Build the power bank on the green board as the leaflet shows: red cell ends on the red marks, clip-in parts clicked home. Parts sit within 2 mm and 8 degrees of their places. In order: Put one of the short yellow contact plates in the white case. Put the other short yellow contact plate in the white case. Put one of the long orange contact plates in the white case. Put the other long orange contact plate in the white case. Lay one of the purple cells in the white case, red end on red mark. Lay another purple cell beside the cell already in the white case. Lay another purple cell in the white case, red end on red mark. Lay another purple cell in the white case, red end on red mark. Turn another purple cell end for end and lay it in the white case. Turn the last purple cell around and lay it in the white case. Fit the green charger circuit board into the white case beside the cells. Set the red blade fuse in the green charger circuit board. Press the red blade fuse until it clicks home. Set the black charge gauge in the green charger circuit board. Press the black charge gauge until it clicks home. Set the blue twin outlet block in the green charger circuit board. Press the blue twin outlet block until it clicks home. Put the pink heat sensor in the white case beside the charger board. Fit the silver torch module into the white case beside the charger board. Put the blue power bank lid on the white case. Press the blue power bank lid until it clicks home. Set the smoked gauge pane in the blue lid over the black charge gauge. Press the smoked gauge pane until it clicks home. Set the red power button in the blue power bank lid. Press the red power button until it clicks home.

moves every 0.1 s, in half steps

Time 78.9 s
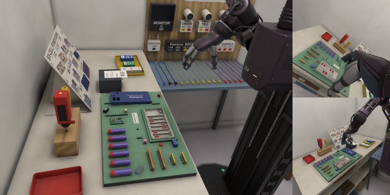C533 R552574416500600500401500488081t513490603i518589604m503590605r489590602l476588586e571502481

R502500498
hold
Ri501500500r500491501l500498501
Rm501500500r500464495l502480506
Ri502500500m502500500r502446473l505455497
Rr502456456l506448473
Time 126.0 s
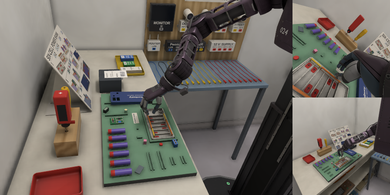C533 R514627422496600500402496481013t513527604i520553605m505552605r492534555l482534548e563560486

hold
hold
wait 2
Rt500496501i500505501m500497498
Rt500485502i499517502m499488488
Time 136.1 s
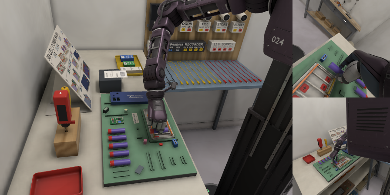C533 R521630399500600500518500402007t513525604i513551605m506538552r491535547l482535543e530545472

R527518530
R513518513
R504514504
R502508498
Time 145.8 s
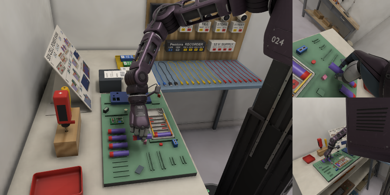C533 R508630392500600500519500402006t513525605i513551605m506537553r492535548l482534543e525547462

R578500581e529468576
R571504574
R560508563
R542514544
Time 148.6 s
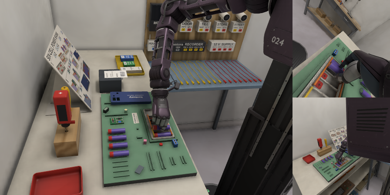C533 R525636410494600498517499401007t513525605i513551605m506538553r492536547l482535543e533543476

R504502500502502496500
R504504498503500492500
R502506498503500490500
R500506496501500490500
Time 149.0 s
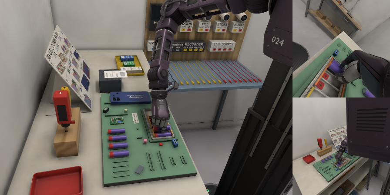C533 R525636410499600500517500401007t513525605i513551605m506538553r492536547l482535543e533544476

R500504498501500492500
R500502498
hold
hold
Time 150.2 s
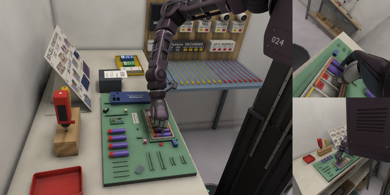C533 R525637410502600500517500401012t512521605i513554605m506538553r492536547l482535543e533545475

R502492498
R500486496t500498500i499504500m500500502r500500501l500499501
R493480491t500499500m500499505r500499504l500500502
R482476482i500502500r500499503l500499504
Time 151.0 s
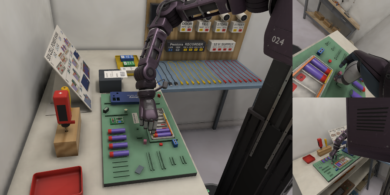C533 R512631399503600500517500401015t512520605i513558605m506537561r492533555l482533548e528545469

R399496415e467532411
R399500415500498504500m500500501l500500501e470532400
R411506426
R426510437
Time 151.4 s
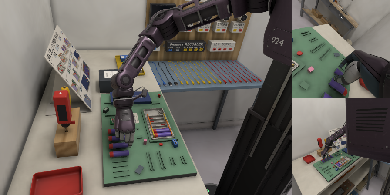C533 R495631386502600500518500402015t512520605i513558605m506537562r492534556l482533550e522551451

R450516457500500502500
R467518471
R485514487
hold
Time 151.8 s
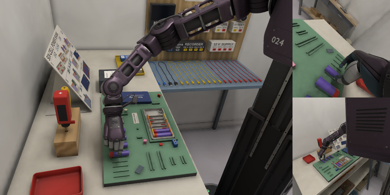C533 R487635379501600500518500402015t512520605i513558605m506537562r492534556l482533550e522556438

R502500502500500502500
hold
hold
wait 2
R502512500
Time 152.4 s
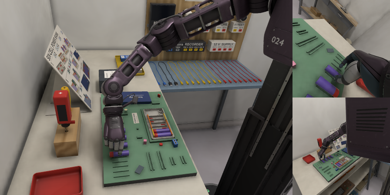C533 R487635380501600500518500402015t512520605i513558605m506537562r492534556l482533550e522556438

R502524502500498502500
R504530500
R504524500t500506500i500495500
R502514500
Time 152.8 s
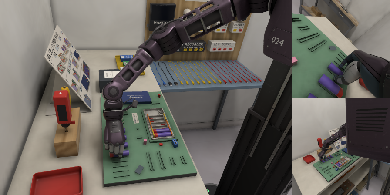C533 R487639380500600500519500402015t512520605i513558605m506537562r492534556l482533550e524559435

R502506500t500506500i500495500
R502502500t500505500i500495500
Rt500502500i500499500
Rt501506498i501494498r500500499
Rt501511496i502489496m500500497r500500497l500500498
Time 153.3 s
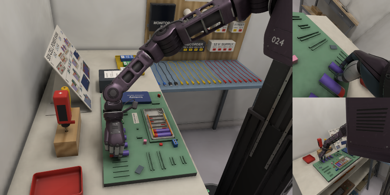C533 R487641380500600500519500402007t512525605i513554606m506537562r492534556l482533550e524560434

Rt501514495i502486495l501500498
R502498498i502487496
R502490498t501514496m500500497r500500498l501500498
R504480498r500500498
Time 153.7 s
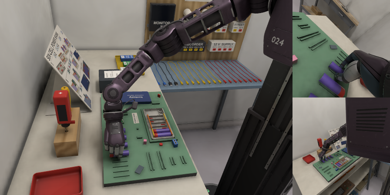C533 R487640380500600500519500402005t512527604i513552605m506537559r492534553l483533548e524559434

R502468500m500500497r500500498l500500498
R504460502
R509462509m500500497r500500498l500500498
R518470518e492472545
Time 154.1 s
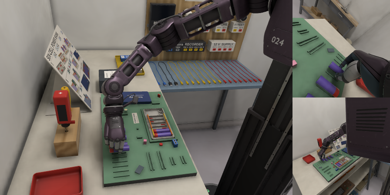C533 R487635380500600500519500402005t512527604i513553605m506537556r492534551l483533546e522555440

R530478537e498472562
R546482558m500501498r500501498l500501499e506470582
R562486578e518470601
R571488594e526468606
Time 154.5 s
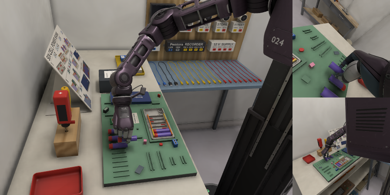C533 R495631390499600500519500402006t512527604i513553605m506538553r492534548l482534544e523550455

R578492599e536466605
R578494599500502498500r499501499l500501499e542464599
R578498597e545468588
R576502597e546468580
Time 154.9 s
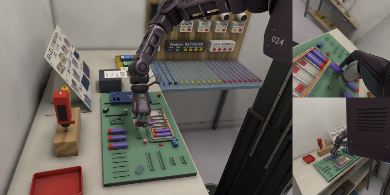C533 R508630407499600500518500402006t512527604i513553605m506538553r492535548l482534543e530543474

R567506588
R555508573
R541514550
R527518530
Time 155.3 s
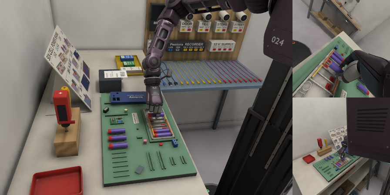C533 R521631425500600500518500402006t512527604i513553605m506538553r491535547l482535543e538539484

R513516513
R504514504
hold
hold
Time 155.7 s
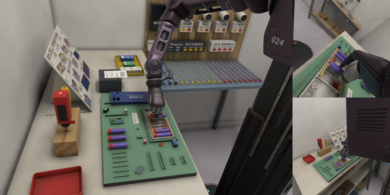C533 R522634426500600500518500402006t512527604i513553605m506538553r491535547l482535543e539540484

hold
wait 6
R500502498497500510500
R498506498496500520500
R500506500
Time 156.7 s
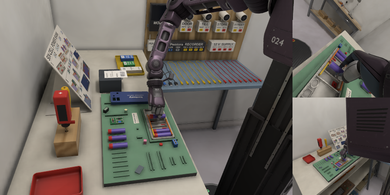C533 R522635426494600499518500402006t512527604i513553605m506538553r491535547l482535543e539540485

R502504500499500508500
R504502500500500500500
R506504497502500496500
R504504498501500492500
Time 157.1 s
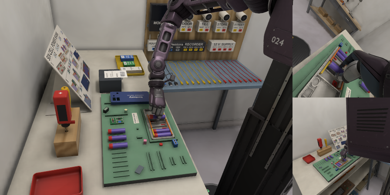C533 R522636427492600498518500402006t512527604i513553605m506538553r491535547l482535543e540540485

R502506498503500490500
R498508496501500492500
R498508496501500494500
R500510498502500496500
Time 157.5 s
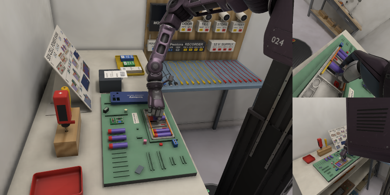C533 R522637426498600499518500402006t512527604i513553605m506538553r491535547l482535543e539542484

R500510498502500496500
hold
hold
hold
hold
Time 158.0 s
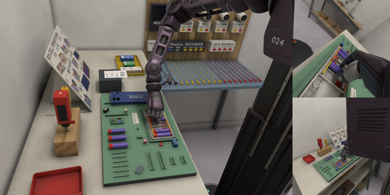C533 R522639426500600500518500402006t512527604i513553605m506538553r491535547l482535543e539544483

hold
R502498498t501506498i501493498
R502496498t499500500i500499500
R500494498t500498500i500502500
R500496498t500497500i500504500
hold
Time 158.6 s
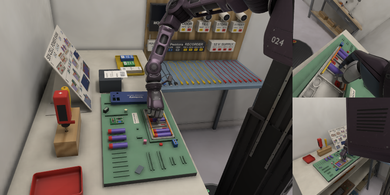C533 R522638426500600500518500402010t512524605i513556605m506538553r491535547l482535543e539543483

Rt500497500i500502500m500500501r500500501l500500501
R502496498m500499505r500498503l501498502
R502490498r500499505l500499504
R502484500t501500500m499500505l500499503
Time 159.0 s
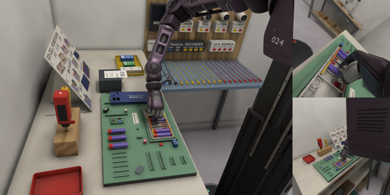C533 R522637426499600500518500402012t512522605i513557605m506537557r491534551l482533546e539543483

R500480498t501499500i500501500m499500505r500500502
R493476491r500500502l500500501
R482476478m500499503l500500501
R464478457t500499500m500500502r500500502
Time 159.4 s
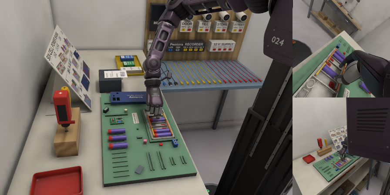C533 R520633425499600500518500402014t513521605i513558606m505537561r492534553l481533547e538540484

R446484439r500500502l501500501e468512461
R424488419l501500501e456522438
R410492404l501500501e450530418
R404496397r500500501l500500501e451538404
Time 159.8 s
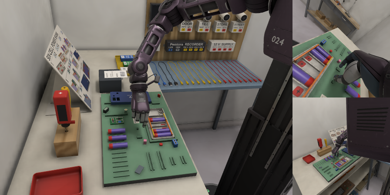C533 R504631409500600500518500402014t513521604i513558606m505537562r492534555l482533549e531544473

R404500399l500500501e456538396
R415506410l500500501e466536395
R428510422
R451514446
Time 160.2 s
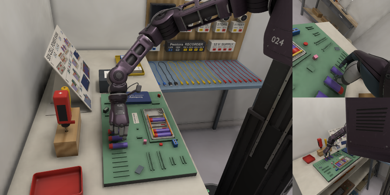C533 R488632392500600500518500402014t513521604i513558606m505537562r492534556l482533550e523551453

R471518467
R489514485
hold
hold
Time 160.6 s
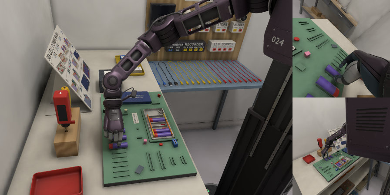C533 R486635389500600500518500402014t513521604i513558606m505537562r492534556l482533550e523555445

R502498500
hold
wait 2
R502512498500498500500
R502524498
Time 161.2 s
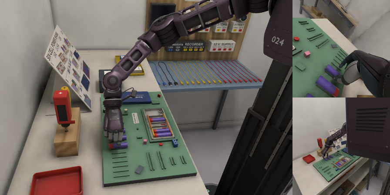C533 R485635389500600500519500402014t513521604i513558606m505537562r492534556l482533550e523555444

R504530498500498500500
R504524498t500505500i500494500
R502516500
R502508500t500505500i500494500
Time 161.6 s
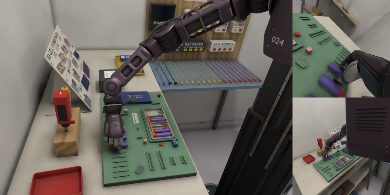C533 R486640389500600500520500402009t513523605i513554606m505537562r492534556l482533550e524559440

Rt500499500i501494500
Rt500502499i500497499
Rt501508498i501492497m500500499r500500499
Rt501514496i501489496m500500497r500500497l500500498
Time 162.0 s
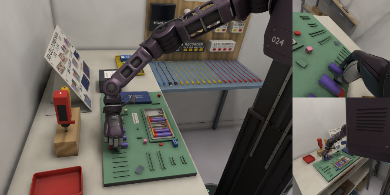C533 R486641389500600500519500402008t513524604i513551605m505537562r492534555l482533550e525559439

Rt501515496i502488496l501500498
Ri502488496m500500497
R502490498i502487495m500500497r500500498l501501498
R502480498r500500498
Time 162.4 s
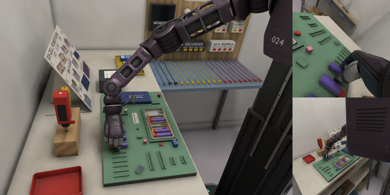C533 R486641389500600500519500402006t513525604i513551605m505537559r492534553l482533547e524559439

R502468500m500500497r500500498l500500498
R504460502
R509462507i502488496m500500498r500500498l500500498
R518470516m500500498r500500498
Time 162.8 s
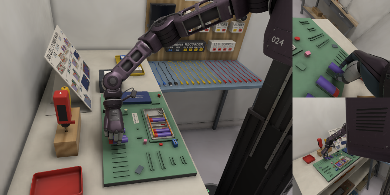C533 R486634389500600500519500402006t513525604i513551605m505537556r492534550l482534545e523554445

R531478535e502472560
R547482554m500500498r500501498l500501498e507470576
R561484573e519466593
R574490583e531468597
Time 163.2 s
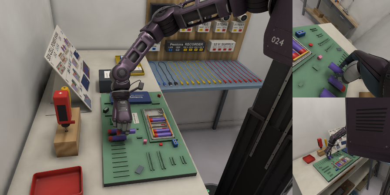C533 R493631399499600500519500402006t513525604i513551605m505537554r492534548l482535543e525549459

R579492591e539466597
R579494591e543466588
R579498591m500501499r500501499e544466580
R577502589500502498500
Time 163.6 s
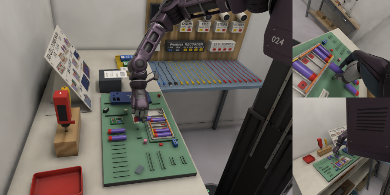C533 R508630416499600500519500402006t513525604i513551605m505537553r492535547l482535543e532542477

R568506580
R557508567
R541514546
R527518530
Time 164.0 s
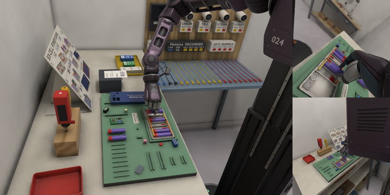C533 R519631429500600500518500402007t513525604i513551605m505538553r492535547l482535543e539538486

R513518511
R504514504502500500500
hold
hold
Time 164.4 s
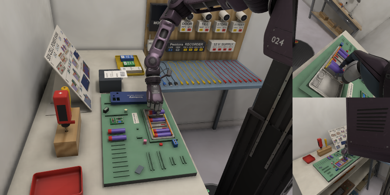C533 R521634432500600500518500402007t513525604i513551605m505538553r492535547l482535543e540539486

hold
hold
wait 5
R500504496499502506500
R500506496497504512500
